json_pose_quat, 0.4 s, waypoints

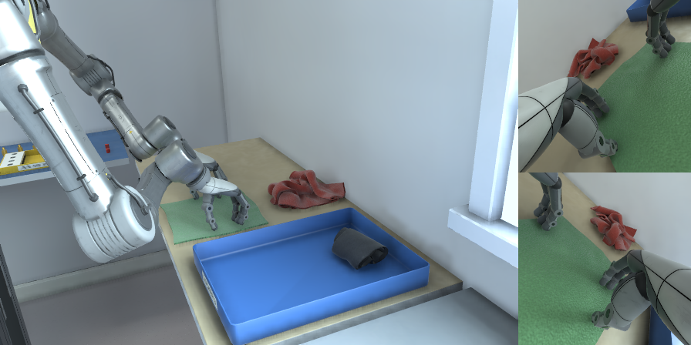R 476 14 22, 1 0 -100, 99 17 1, 48, tips 13 19 134, 25 83 136, 7 84 135, -11 84 132. L 483 207 22, 2 0 -100, -97 24 -1, 50, tips 13 -17 134, 25 -84 135, 6 -84 136, -11 -84 131. Base. Camera 198 -1016 571, 32 87 -37, 93 -37 -6
{"right": {"position": [0.476, 0.014, 0.022], "rotation": [0.005, 0.644, 0.765, 0.005], "gripper": 0.048, "thumb": [0.013, 0.019, 0.134], "index": [0.025, 0.083, 0.136], "middle": [0.007, 0.084, 0.135], "ring": [-0.011, 0.084, 0.132]}, "left": {"position": [0.483, 0.207, 0.022], "rotation": [0.006, -0.616, 0.788, -0.005], "gripper": 0.050, "thumb": [0.013, -0.017, 0.134], "index": [0.025, -0.084, 0.135], "middle": [0.006, -0.084, 0.136], "ring": [-0.011, -0.084, 0.131]}, "base": [0.000, 0.000, 0.000]}

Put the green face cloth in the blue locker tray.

{"right": {"position": [0.476, 0.014, 0.014], "rotation": [0.004, 0.637, 0.771, 0.005], "gripper": 0.050, "thumb": [0.013, 0.018, 0.134], "index": [0.025, 0.084, 0.135], "middle": [0.007, 0.083, 0.135]}, "left": {"position": [0.483, 0.206, 0.013], "thumb": [0.013, -0.018, 0.134], "index": [0.025, -0.085, 0.135], "middle": [0.006, -0.084, 0.135], "ring": [-0.011, -0.083, 0.132]}}
